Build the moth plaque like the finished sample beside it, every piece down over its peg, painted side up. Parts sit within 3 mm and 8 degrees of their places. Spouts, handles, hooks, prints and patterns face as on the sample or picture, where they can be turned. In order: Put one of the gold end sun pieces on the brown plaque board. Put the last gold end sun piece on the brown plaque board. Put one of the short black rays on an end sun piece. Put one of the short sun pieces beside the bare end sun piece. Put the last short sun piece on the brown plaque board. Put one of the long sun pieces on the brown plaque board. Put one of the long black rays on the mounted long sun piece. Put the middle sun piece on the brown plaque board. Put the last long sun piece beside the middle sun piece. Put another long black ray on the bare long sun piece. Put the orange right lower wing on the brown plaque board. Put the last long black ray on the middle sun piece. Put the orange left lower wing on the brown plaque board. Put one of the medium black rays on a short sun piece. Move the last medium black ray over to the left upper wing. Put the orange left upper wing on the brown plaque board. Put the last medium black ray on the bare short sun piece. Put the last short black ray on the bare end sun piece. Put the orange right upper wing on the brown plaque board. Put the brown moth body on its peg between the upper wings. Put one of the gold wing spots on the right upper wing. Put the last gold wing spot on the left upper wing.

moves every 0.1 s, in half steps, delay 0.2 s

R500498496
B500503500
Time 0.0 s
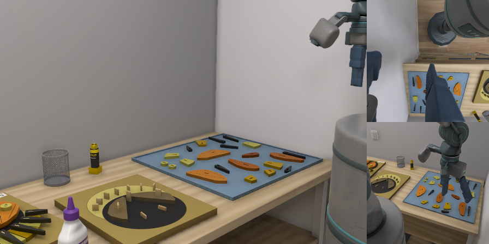C514 R622546533500600499412500452090e618410471

B502512500
B504526500
B506539500
B507550500
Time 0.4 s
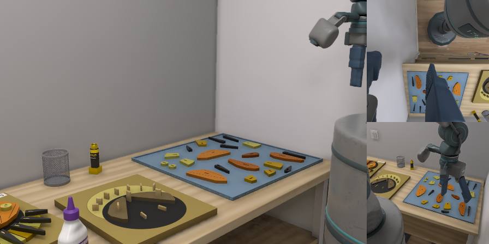C514 R618546532500600499412499452090e614410469

B508558501
B509565501
B510568501
B510569500
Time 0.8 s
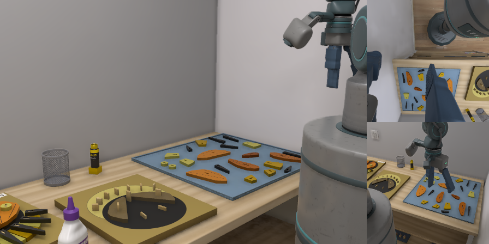C514 R593546522500600499412500452090e593410461

B509567500
B508563500
B508555501
B507545501
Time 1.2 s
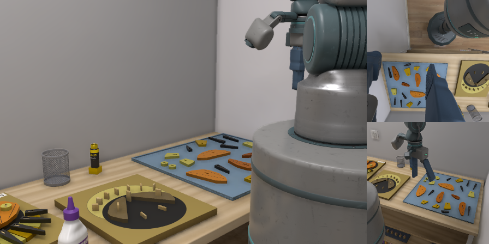C514 R571546514500600499412500452090e568410452

B505532500
B503519500
hold
hold
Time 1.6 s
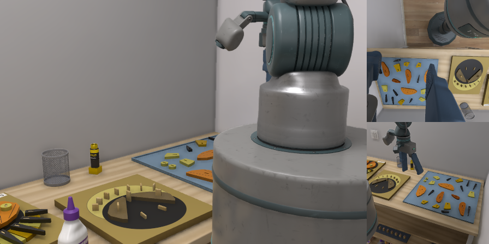C514 R557546509500600499412500452090e554410447

hold
hold
hold
hold
